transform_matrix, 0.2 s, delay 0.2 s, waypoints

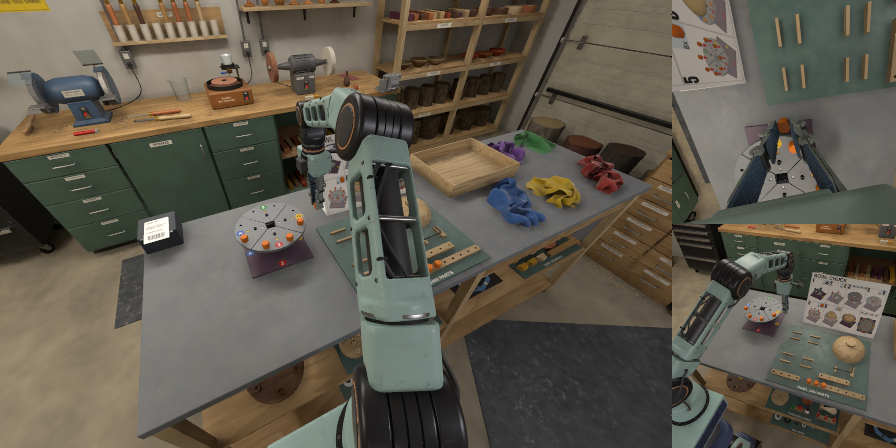R 647 -142 174, -1 0 -100, -99 -14 1, 21. Base. Camera -5 99 717, 66 -31 -68, -43 -90 0
matrix: 0.135 -0.991 -0.006 0.647 -0.991 -0.135 0.000 -0.142 -0.001 0.006 -1.000 0.174; gripper: 0.021
base: 0.000 0.000 0.000

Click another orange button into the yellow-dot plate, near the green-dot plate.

matrix: 0.123 -0.992 0.001 0.685 -0.992 -0.123 -0.001 -0.100 0.001 0.000 -1.000 0.180; gripper: 0.010
